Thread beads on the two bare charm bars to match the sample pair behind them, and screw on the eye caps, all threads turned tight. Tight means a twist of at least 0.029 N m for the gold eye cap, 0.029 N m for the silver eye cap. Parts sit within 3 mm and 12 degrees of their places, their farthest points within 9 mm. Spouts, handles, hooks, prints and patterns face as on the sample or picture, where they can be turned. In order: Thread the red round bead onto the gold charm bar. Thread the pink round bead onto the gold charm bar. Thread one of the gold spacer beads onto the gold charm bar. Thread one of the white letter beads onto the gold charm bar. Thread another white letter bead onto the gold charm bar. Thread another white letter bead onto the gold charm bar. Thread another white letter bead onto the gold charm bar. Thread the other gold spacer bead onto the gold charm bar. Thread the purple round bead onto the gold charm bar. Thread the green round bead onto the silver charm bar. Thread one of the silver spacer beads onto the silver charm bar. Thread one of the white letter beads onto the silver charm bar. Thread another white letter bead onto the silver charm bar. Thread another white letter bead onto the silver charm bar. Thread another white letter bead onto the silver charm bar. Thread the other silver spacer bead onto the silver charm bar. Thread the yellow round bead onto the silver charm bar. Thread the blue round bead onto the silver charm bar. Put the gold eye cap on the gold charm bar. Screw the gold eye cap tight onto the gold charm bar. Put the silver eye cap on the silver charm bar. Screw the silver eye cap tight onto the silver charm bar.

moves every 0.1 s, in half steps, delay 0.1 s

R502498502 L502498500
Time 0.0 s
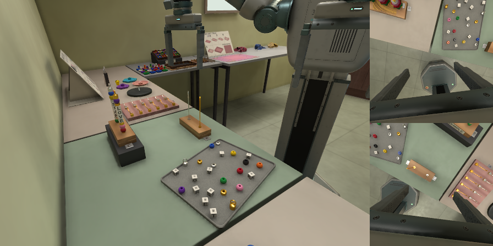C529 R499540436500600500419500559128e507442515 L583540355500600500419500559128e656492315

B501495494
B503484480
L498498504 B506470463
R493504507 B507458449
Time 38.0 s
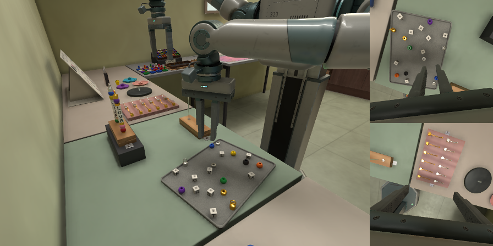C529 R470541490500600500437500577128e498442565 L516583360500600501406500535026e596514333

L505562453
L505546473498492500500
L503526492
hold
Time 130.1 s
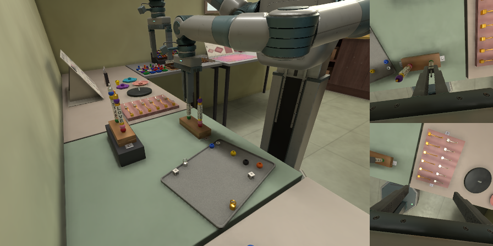C529 R470541490500600500437500577128e498442565 L501575429500600500448500585014e560511367

hold
hold
L502498500
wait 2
L502468500
L502438500
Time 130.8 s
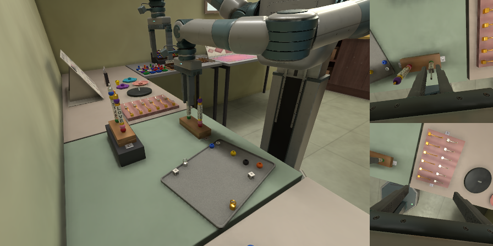C529 R470541490500600500437500577128e498442565 L501575429500600500448500585026e560510367

L504406500
L509398493
L523410469
L542434439e535476448
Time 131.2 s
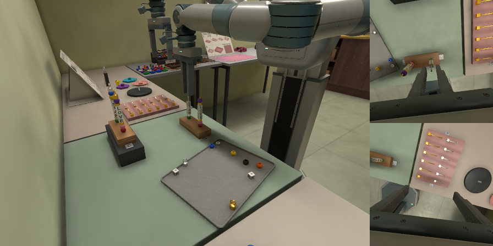C529 R470541490500600500437500577128e498442565 L502561428500600500448500585026e561501365

L561464411e558494421
L573486392
L576508385
L577528389
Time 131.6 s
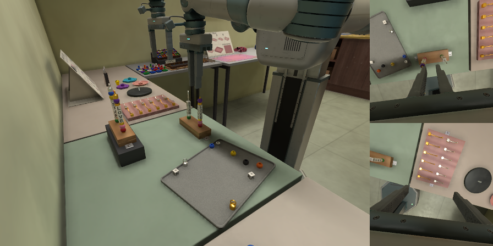C529 R470541490500600500437500577128e498442565 L512555412499600500448499585026e573500350

L568558402
L556586420
L544610437
L535622450
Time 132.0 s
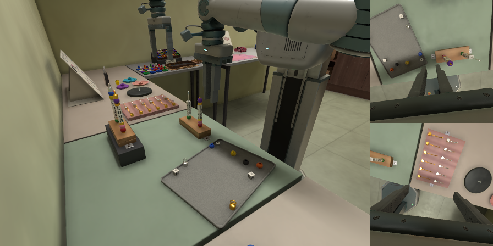C529 R471540490500600500437500577128e498442565 L523568395500600500448500585026e587509338

L526622463
L519610474
L513584487
L507558493
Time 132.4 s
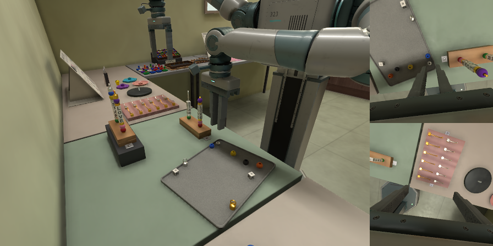C529 R470541490500600500437500577128e498442565 L526586390500600500448500585026e593520336

L504530498
hold
hold
hold
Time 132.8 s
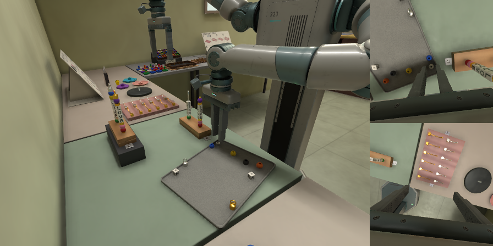C529 R470541490500600500437500577128e498442565 L527592389500600500448500585026e594523336

L504508500
L504518500
L504526498
L502526498
